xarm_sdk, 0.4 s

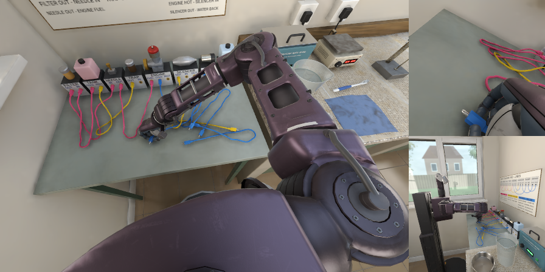R 425 85 3, -16 10 -98, 50 86 0, 0, tips 14 30 89, 15 49 91, 5 36 55, -8 33 50, -18 33 45. Base. Head -19 62. Camera 112 -23 526, 44 -15 -88, -33 -94 0
arm.set_servo_cartesian([424.9, 85.1, 2.5, 179.9, -11.0, 149.8])
arm.set_gripper_position(5)
arm.move_thumb(13.9, 29.5, 89.2)
arm.move_index(15.5, 48.8, 90.7)
arm.move_middle(5.1, 36.5, 55.3)
arm.move_ring(-8.3, 33.3, 50.1)
arm.move_little(-17.8, 33.0, 44.9)
base.move(0.0, 0.0, 0.0)
head.move(-19.4, 62.1)

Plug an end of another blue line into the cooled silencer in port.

arm.set_servo_cartesian([424.5, 85.3, 46.6, 179.9, -11.0, 149.8])
arm.set_gripper_position(0)
arm.move_thumb(17.7, 48.4, 77.1)
arm.move_index(19.4, 30.7, 77.6)
arm.move_middle(5.1, 37.0, 53.2)
arm.move_ring(-8.3, 34.8, 48.0)
arm.move_little(-17.8, 34.0, 43.2)
base.move(0.2, 0.1, 0.0)
head.move(-19.3, 62.0)
